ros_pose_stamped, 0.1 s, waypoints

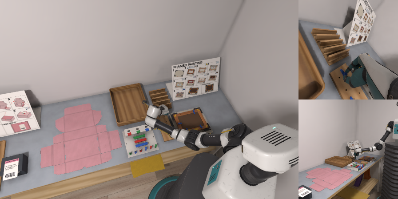R 449 -411 62, -2 -5 -100, -30 -95 6, 2, tips 15 33 124, 16 56 125, 6 44 69, -10 40 61, -20 39 55. Base. Camera 256 311 1292, 22 -53 -82, -89 -46 6
pose: {position: {x: 0.4487, y: -0.4107, z: 0.0619}, orientation: {x: 0.988, y: -0.151, z: -0.005, w: 0.028}}
gripper: {position: 0.0016}
thumb: {thumb_x: 0.0150, thumb_y: 0.0333, thumb_z: 0.1243}
index: {index_x: 0.0161, index_y: 0.0558, index_z: 0.1254}
middle: {middle_x: 0.0061, middle_y: 0.0440, middle_z: 0.0691}
ring: {ring_x: -0.0096, ring_y: 0.0402, ring_z: 0.0606}
little: {little_x: -0.0205, little_y: 0.0390, little_z: 0.0547}
base: {forward: 0.0000, left: 0.0000, turn_left: 0.000}

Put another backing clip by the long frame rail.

pose: {position: {x: 0.4297, y: -0.4236, z: 0.0752}, orientation: {x: 0.998, y: 0.055, z: 0.007, w: 0.005}}
gripper: {position: 0.0002}
thumb: {thumb_x: 0.0161, thumb_y: 0.0457, thumb_z: 0.1206}
index: {index_x: 0.0178, index_y: 0.0454, index_z: 0.1217}
middle: {middle_x: 0.0061, middle_y: 0.0441, middle_z: 0.0656}
ring: {ring_x: -0.0097, ring_y: 0.0402, ring_z: 0.0584}
little: {little_x: -0.0205, little_y: 0.0390, little_z: 0.0530}
base: {forward: 0.0000, left: -0.0001, turn_left: 0.000}
